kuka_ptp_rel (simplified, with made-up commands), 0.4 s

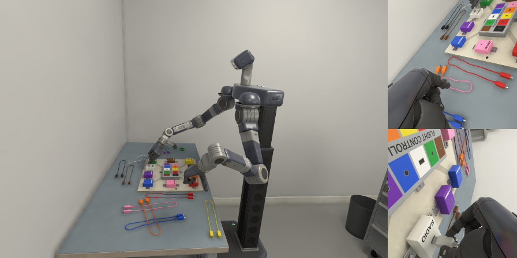R joints 42 52 -89 69 90 -32 -100, 606 -98 869, 64 5 -76, -5 100 2, 7, tips 16 30 125, 16 59 125, 7 45 63, -10 43 56, -22 41 51. L joints 94 33 -55 101 67 -102 -48, 356 373 964, -8 -11 -99, -82 57 0, 71, tips 15 12 123, 15 -104 124, 6 -44 74, -10 -40 66, -22 -39 60. Torso joints 653. Base. Camera 481 1235 1485, -12 -96 -27, -99 11 5

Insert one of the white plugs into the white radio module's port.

R: PTP_REL {A1 0.21, A2 -1.41, A3 0.82, A4 -0.65, A5 0.79, A6 0.63, A7 -1.01}
R: GRIP(0.0)
L: PTP_REL {A1 -0.07, A2 0.04, A3 0.00, A4 -0.03, A5 0.00, A6 0.03, A7 0.05}
L: GRIP(71.0)
